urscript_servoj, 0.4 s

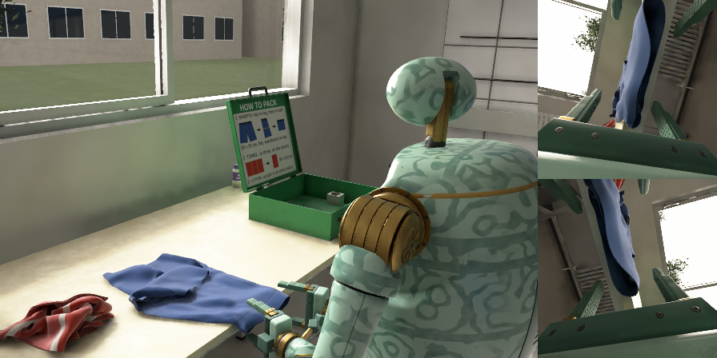R joints -9 6 -26 97 47 21 -148, 452 -95 2, 98 21 0, 0 0 100, 85. L joints 12 20 -62 93 -75 -53 32, 453 35 5, 96 -27 1, 0 -1 -100, 87. Torso joints 333. Base. Camera -224 959 684, 55 -79 -27, -82 -58 3
servoj([-0.1641, 0.1122, -0.4512, 1.6853, 0.8245, 0.3741, -2.5827]) # right
rq_move(58) # right
servoj([0.2176, 0.3488, -1.0763, 1.6145, -1.3019, -0.9246, 0.5658]) # left
rq_move(54) # left
set_torso([0.333])
set_base([0.000, 0.000, 0.0000])

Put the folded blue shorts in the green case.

servoj([-0.1331, 0.0970, -0.4426, 1.6587, 0.8291, 0.3562, -2.5770]) # right
servoj([0.2392, 0.3324, -1.0718, 1.5891, -1.2953, -0.9097, 0.5616]) # left
set_base([0.000, 0.000, 0.0003])
